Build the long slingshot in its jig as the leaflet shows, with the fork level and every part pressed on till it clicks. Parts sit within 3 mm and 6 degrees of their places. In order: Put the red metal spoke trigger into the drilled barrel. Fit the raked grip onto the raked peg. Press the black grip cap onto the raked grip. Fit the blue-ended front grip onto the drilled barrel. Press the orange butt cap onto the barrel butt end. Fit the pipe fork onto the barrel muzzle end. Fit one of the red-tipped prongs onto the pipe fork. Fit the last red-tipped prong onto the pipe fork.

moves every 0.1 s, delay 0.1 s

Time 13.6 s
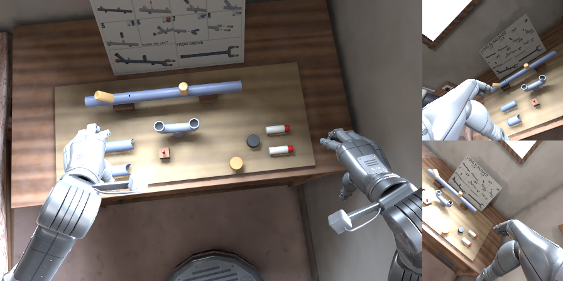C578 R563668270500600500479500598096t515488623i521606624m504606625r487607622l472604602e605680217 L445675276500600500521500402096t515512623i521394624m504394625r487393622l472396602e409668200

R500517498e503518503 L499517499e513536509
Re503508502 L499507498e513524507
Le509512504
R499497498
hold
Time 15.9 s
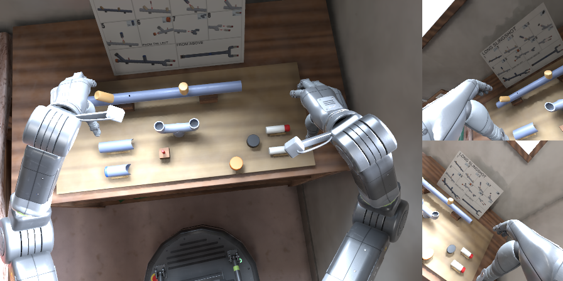C578 R550674299500600499481501598096t515488623i521606624m504606625r487607622l472604602e593687246 L433682308500600499519499402096t515512623i521394624m504394625r487393622l472396602e401683237

hold
hold
hold
hold
hold
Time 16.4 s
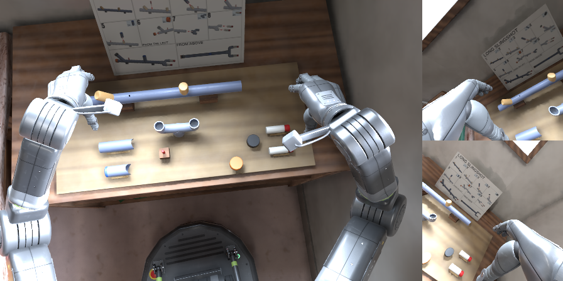C578 R550674302500600500481500598096t515488623i521606624m504606625r487607622l472604602e592687249 L432680311500600500519500402096t515512623i521394624m504394625r487393622l472396602e399683240

hold
hold
hold
hold
hold
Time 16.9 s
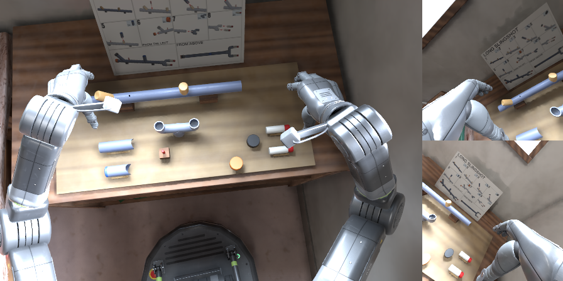C578 R549674303500600500481500598096t515488623i521606624m504606625r487607622l472604602e592687250 L431681312500600500519500402096t515512623i521394624m504394625r487393622l472396602e399683240

R491502508501501500500e501495501 L498504491500496500500
R485505516e502491502 L498508484500493500500
R487504514e503491501 L498507484500494500500
R494501505e501496500
hold
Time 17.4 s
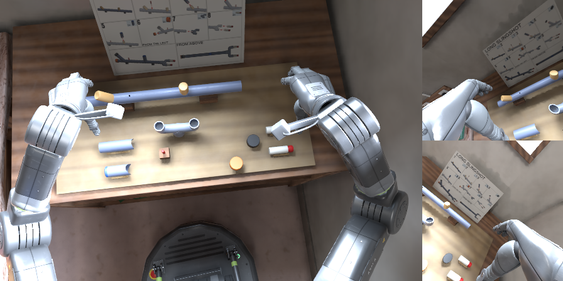C578 R546676307500600500482500598096t515488623i521606624m504606625r487607622l472604602e592684250 L431683308500600500525500403096t515512623i521394624m504394625r487393622l472396602e398686239

hold
R499499499501500500500
hold
hold
hold
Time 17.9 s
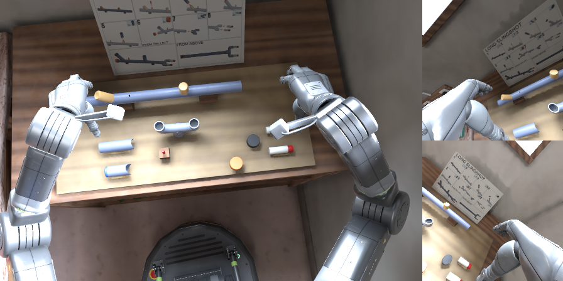C578 R545676308500600501482499598096t515488623i521606624m504606625r487607622l472604602e592684250 L431684307500600500525500403096t515512623i521394624m504394625r487393622l472396602e398686239

hold
R499497498 L498498498
hold
L498498498
R499499498
R499499498
hold
R493501506500501500500e498497503 L499502492500497500500e495502497
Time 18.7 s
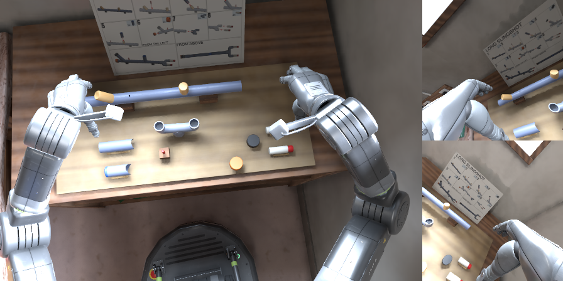C578 R545675307500600501482499598096t515488623i521606624m504606625r487607622l472604602e592684250 L431683307500600500525500403096t515512623i521394624m504394625r487393622l472396602e398686239

R480507521502502500500e491495509 L497510477500490500500e485505491
R469512535503502500500e480498516 L496518464500485500500e474503485
R463515542504502500500e471502520 L495522458500482500500e463490480
R462515544504503501500 L495522457500481500500e459475479
R462516544504503501500 L495522456500481499500e462466480
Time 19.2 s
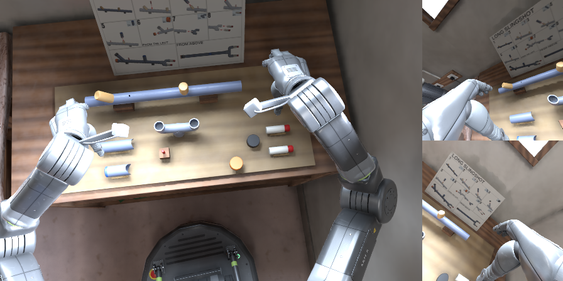C578 R536680319500600504484496599096t515488623i521606624m504606625r487607622l472604602e586683255 L430689296500600500541500409096t515512623i521394624m504394625r487393622l472396602e389686234

R463516543504503501500 L496522456500481499500e468464482
R463516543505503500500 L496522457499482499500e476465485
R464516544505503500500e457503515 L496519462499484500500e483468489
R464515543505503500500 L497514470499487500500e490476493
R468514538504503501500 L498509480499491500500e494485496
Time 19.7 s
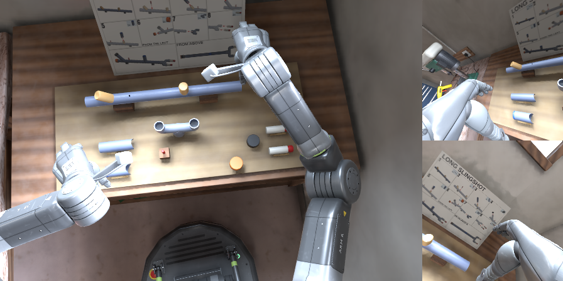C578 R517689343499600510490490599096t515488623i521606624m504606625r487607622l472604602e567684264 L428701275500600501568501427096t515512623i521394624m504394625r487393622l472396602e375670226

R474511531504502501500 L499504489e498492498
R483506520
R492503509502501500500
R498500502
hold
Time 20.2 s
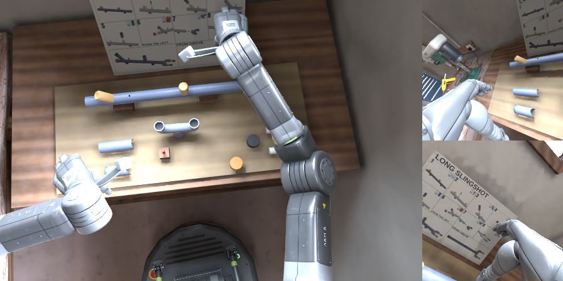C578 R507693355499599513493487599096t515488623i521606624m504606625r487607622l472604602e554682268 L427703271500600500572500431096t515512623i521394624m504394625r487393622l472396602e373666224

hold
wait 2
L501499499
R501499500 L502499500
hold
hold
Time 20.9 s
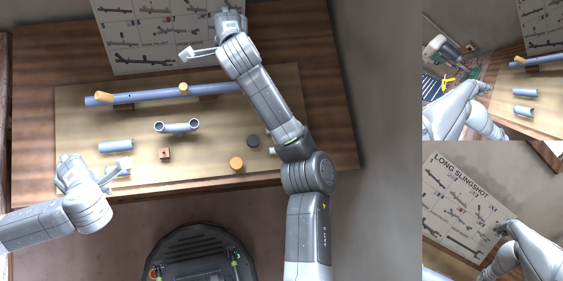C578 R508693355499599514493486599096t515488623i521606624m504606625r487607622l472604602e554682268 L427703272500600500572500431096t515512623i521394624m504394625r487393622l472396602e374666225

hold
B500500499
B504495490
B509487473
L502499501500500500500 B515478456
B518474447
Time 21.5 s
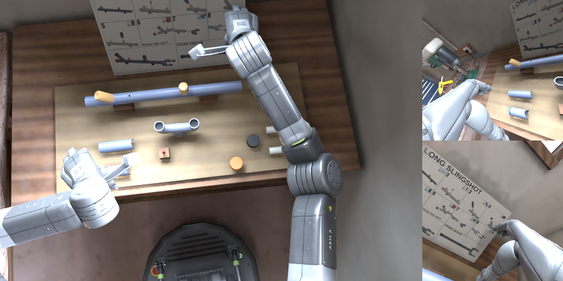C578 R517692356500599514497486599096t515488623i521606624m504606625r487607622l472604602e558682267 L434703277500600500569500428096t515512623i521394624m504394625r487393622l472396602e377666230

B518474448
R501499499 B513480461
B507490480
hold
hold
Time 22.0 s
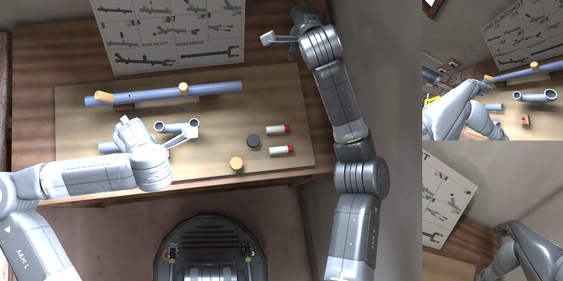C578 R553694360501599513511487599096t515488623i521606624m504606625r487607622l472604602e582682265 L459703292499600500559500419096t515512623i521394624m504394625r487393622l472396602e396666255

hold
hold
hold
hold
hold
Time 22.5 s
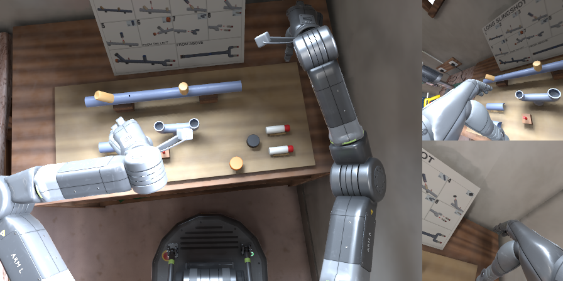C578 R551693359502599514510486599096t515488623i521606624m504606625r487607622l472604602e581682265 L457703292500600500559500419096t515512623i521394624m504394625r487393622l472396602e396666255

hold
hold
hold
hold
Li499500500m500505500r500501500
Li497500500m500529496r500518501l500505503
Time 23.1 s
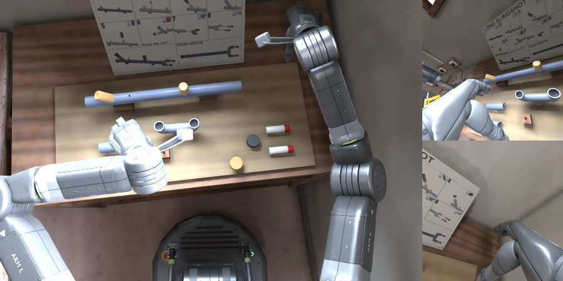C578 R551693359502599514510486598096t515488623i521606624m504606625r487607622l472604602e581682265 L457703291500600500559500419096t515512623i521394624m504394625r487393622l472396602e396666255

Li496500500m501553477r501548490l503533506
Li495500500m502552460r502562461l507560489
Lm502531456r502543450l507557460
Lm501510472r501517459l502529455
Lm500501489r501502481l500504471
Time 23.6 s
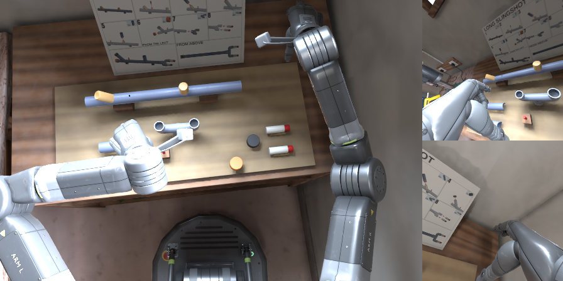C578 R551693359502599514510486598096t515488623i521606624m504606625r487607622l472604602e581682265 L457703291500600500559500419072t515512623i516395624m506454587r489458586l478456591e396666255

Lm500500496l500499489
hold
R504496501 L501503499t500495502i500510502r500500498l501500498
R511491506498500500500 L504510499t500490502i500516502e501497501
R520485512497500501500 L508521499t500488501i500516501e504494503
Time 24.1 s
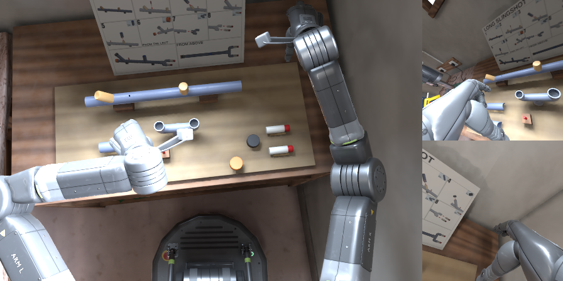C578 R551693359502599514510486598096t515488623i521606624m504606625r487607622l472604602e581682265 L457703291500600500559500419072t515512623i515395624m506456574r490460567l478461561e396666255

R528480518495500501500 L511530500t500488500i500511500e507492505
R531479519495500500500 L513536500t500492500i500511500e509494507
R527480516496500500500 L513537501i500512500e514493509
R517487510498500500500 L511533500t500497498i500511500e512496508
R509492504 L508525500t500492500i500512500e509501506
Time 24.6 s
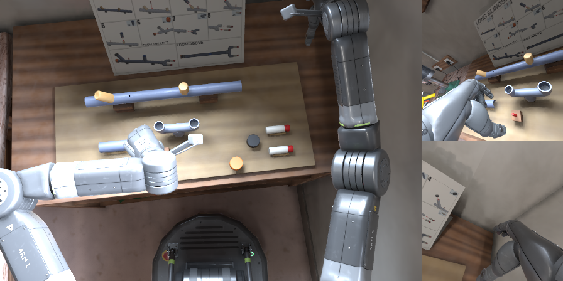C578 R563685367501600506510494599096t515488623i521606624m504606625r487607622l472604602e576667268 L462718292500600500559500419043t515496625i515420626m506456574r490460566l479461560e400663257

R502497500500500500500 L505516499t500489500i500506500
L503508499t500489500i500506500
Lt500490500i500504500
Lt500490500
Lt500496500
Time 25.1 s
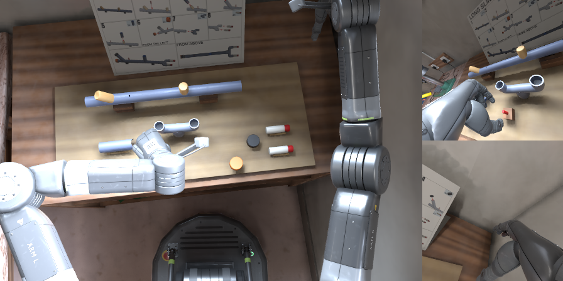C578 R565684368500600505510495599096t515488623i521606624m504606625r487607622l472604602e575664269 L465725292500600500559500419024t515483625i515432626m506456574r490460566l479461560e403664259

Lt500493499i501509498m500500499r500500499l500500499
Lt500498500i500501500m500500501r500499500
L500503499t500498500i500501500m500500501r500500501
L500511499t500492498i500505498m500500499r500500499l500500499
L499518498t499497500i499498500m500501500r500501500l500500501
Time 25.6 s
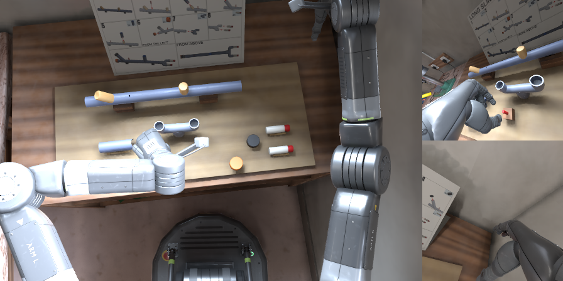C578 R565684368500600505510495599096t515488623i521606624m504606625r487607622l472604602e575664269 L465726292500600500559500419014t516475625i516436625m506456574r490459566l478461559e403665259

L499522498
L500521499m500500501r500500501
L500520499t500501500
L500514499i500499500
hold
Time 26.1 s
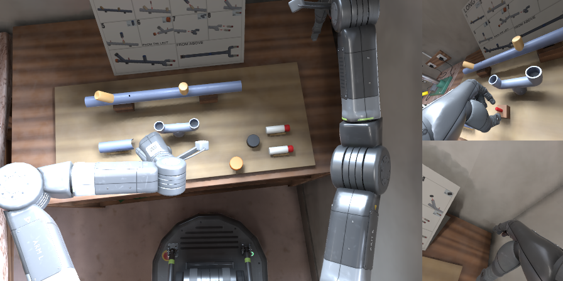C578 R565684368500600505510495599096t515488623i521606624m504606625r487607622l472604602e575664269 L465735292500600500559500419012t515472624i515435625m506457574r490460566l478461560e404670259

L500501499
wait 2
Lt500495500i500504500
L500499500
Li500505500e501497501
Lt500496500i500505500
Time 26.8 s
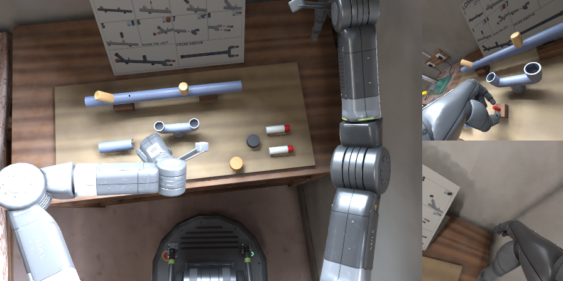C578 R566684368500600505510495599096t515488623i521606624m504606625r487607622l472604602e575664269 L465738292500600500559500419007t515469624i515437625m506456574r490460566l478461560e404672259

Lt500496500i500505500
Lt500496500i501505500
Lt500496500i501505500
Lt500496500i501505500
Lt500498499i500503499l501500499
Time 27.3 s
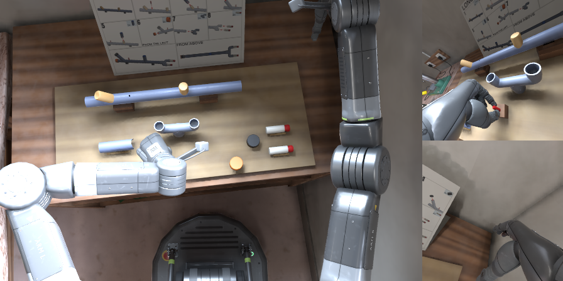C578 R566684368500600505510495599096t515488623i521606624m504606625r487607622l472604602e575664269 L465738292500600500559500419000t515464624i516443626m506456574r490460566l478461560e404671259

Lt501494498i501506497m500500498r500500498l501500498
Lt501491497i501508496m500500497r500500497l501500497
Lm500500497r500500497
Lt501491497i501508497m500500497r500500497l501500497
Lt501491497m500500497r500500497
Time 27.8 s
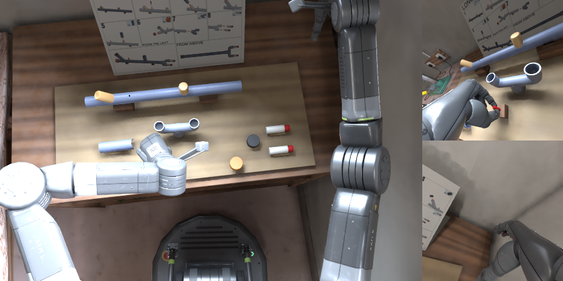C578 R566684368500600505510495599096t515488623i521606624m504606625r487607622l472604602e575664269 L465738292500600500559500419000t515463624i516445625m506456572r490460564l479461558e404671259

Li501509497m500500497r500500497l500500498
Lt501491497m500500497r500500497l500500498
Lm500500497l500500498
Lm500500497r500499497l500499498
L500498499
